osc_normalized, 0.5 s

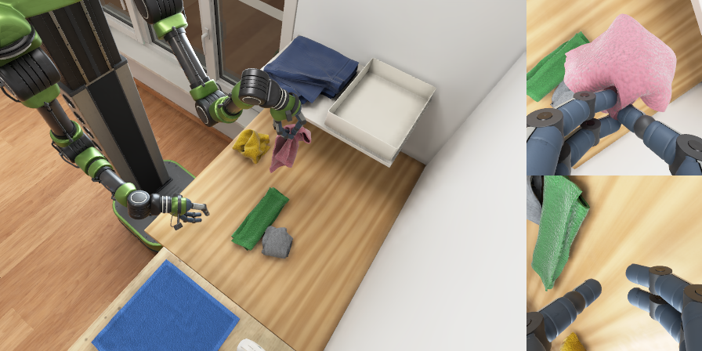R 499 -80 87, 41 45 -79, -53 -59 -61, 21, tips 0 -20 146, 12 18 146, -12 19 146. L 640 217 417, 19 15 -97, 58 79 23, 0, tips 0 11 144, 12 -6 147, -12 -1 146. Base. Camera 961 -372 1241, -30 43 -85, 77 64 5

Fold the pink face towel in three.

[-0.003, 0.000, 0.002, 0.000, 0.000, 0.000, 0.66, 0.000, 0.000, 0.000, 0.000, 0.000, 0.000, 0.000, 0.000, 0.000, -0.004, 0.000, 0.002, 0.000, 0.000, 0.000, 1.00, 0.000, 0.000, 0.000, 0.000, 0.000, 0.000, 0.000, 0.000, 0.000, 0.000, 0.000, 0.000]
